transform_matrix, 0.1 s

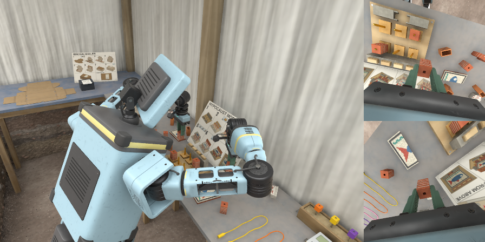R 488 -256 1004, 0 0 -100, 61 79 0, 29. L 490 104 1009, 0 0 -100, 20 98 0, 29. Base. Camera -323 -770 1738, 60 64 -48, 74 -67 4
right matrix: -0.789 0.615 -0.003 0.488 0.615 0.789 0.001 -0.256 0.003 -0.002 -1.000 1.004; gripper: 0.029
left matrix: -0.980 0.201 0.004 0.490 0.201 0.980 0.000 0.104 -0.004 0.001 -1.000 1.009; gripper: 0.029
base: 0.000 0.000 0.000

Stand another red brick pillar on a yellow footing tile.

right matrix: -0.789 0.615 -0.004 0.488 0.615 0.789 -0.001 -0.256 0.003 -0.003 -1.000 1.004; gripper: 0.022
left matrix: -0.980 0.201 0.004 0.490 0.201 0.980 -0.001 0.105 -0.004 -0.001 -1.000 1.009; gripper: 0.022
base: -0.005 -0.020 -0.010
